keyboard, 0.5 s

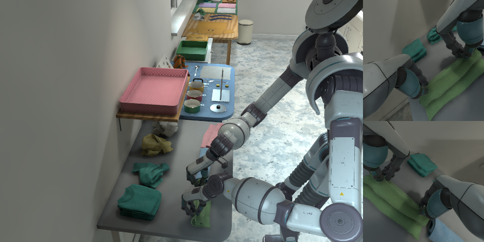R 65 1099 1085, 2 100 0, -100 2 -4, 0, tips 22 42 154, 30 61 154, 6 61 155. L 44 1101 924, 1 100 -1, 95 -2 -30, 0, tips 21 -42 154, 30 -62 155, 6 -62 154. Base. Camera 1892, -1 56 83, 100 1 0

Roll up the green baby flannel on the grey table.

R> d10 r31 s1 i1 j3 L> d10 r32 s1 j3
